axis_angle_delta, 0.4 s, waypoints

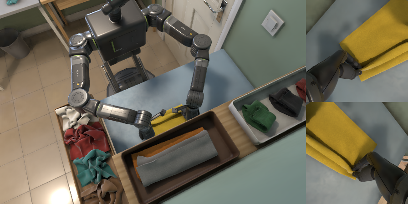R 558 -98 28, -58 1 -82, 82 -1 -58, 0, tips 14 37 125, 22 50 126, 4 53 125, -13 47 122, -27 49 110. L 579 126 28, -58 0 -82, -82 1 58, 0, tips 16 -36 126, 22 -50 126, 5 -52 127, -13 -47 122, -28 -49 109. Base. Camera 844 -173 1043, -36 16 -92, 46 89 -3

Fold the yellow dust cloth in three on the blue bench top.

right position: 0.3 0.0 0.0; rotation: -0.02 -1.00 -0.01 0.7; gripper: 0.2; thumb: 0.1 -0.3 -0.2; index: -0.1 1.0 0.0; middle: 0.0 1.1 0.0; ring: 0.0 1.6 0.0; little: -0.2 1.6 0.1
left position: 0.4 0.1 0.0; rotation: 0.20 -0.98 0.02 0.9; gripper: 0.2; thumb: 0.0 0.2 -0.2; index: -0.1 -1.0 0.1; middle: -0.2 -1.1 -0.1; ring: 0.0 -1.6 0.0; little: -0.1 -1.8 0.1
base: 0.0 0.0 0.0
